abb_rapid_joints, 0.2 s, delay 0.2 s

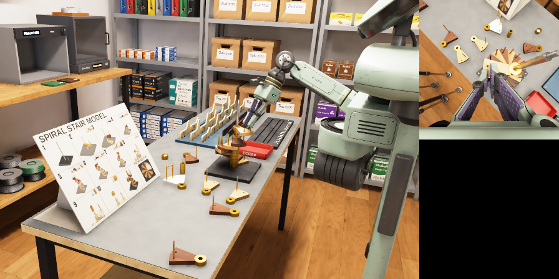R joints 101 93 -65 100 -60 94 -45, 591 -290 219, 31 39 -87, 79 -62 0, 3. Torso joints 607. Base. Camera 130 910 604, 44 -83 -34, -88 -48 4
MoveAbsJ [101.0,92.9,-64.5,99.9,-59.5,94.1,-44.9], vmax, fine, tool0;
g_MoveTo 3.2;
Set_torso [607.2];
Set_base [0.0,0.0,0.0];

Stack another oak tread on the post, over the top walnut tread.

MoveAbsJ [101.9,90.6,-66.4,102.0,-61.6,92.3,-44.9], vmax, fine, tool0;
g_MoveTo 0.0;
